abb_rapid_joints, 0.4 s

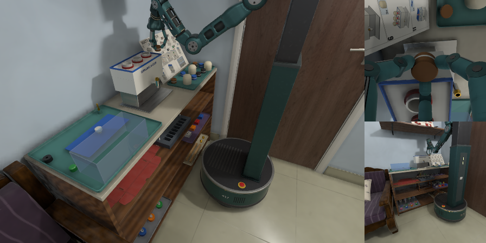R joints -11 45 100 -29 -110 -154, 580 47 1035, 2 -1 -100, -84 55 -2, 32, tips 0 -25 151, 20 12 152, -21 12 152. Torso joints 655. Base. Camera -75 1032 1362, 36 -71 -61, -90 -44 -2
MoveAbsJ [-11.4,44.8,99.8,-29.3,-110.0,-154.3], vmax, fine, tool0;
g_MoveTo 31.8;
Set_thumb [0.0,-24.7,151.3];
Set_index [20.2,11.7,151.9];
Set_middle [-21.3,12.3,151.9];
Set_torso [654.7];
Set_base [0.0,0.0,0.0];

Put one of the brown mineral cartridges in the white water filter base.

MoveAbsJ [-19.3,52.5,89.2,-28.5,-108.1,-153.1], vmax, fine, tool0;
g_MoveTo 17.1;
Set_thumb [0.0,-13.4,146.4];
Set_index [4.2,2.2,143.7];
Set_middle [-5.2,2.8,144.4];
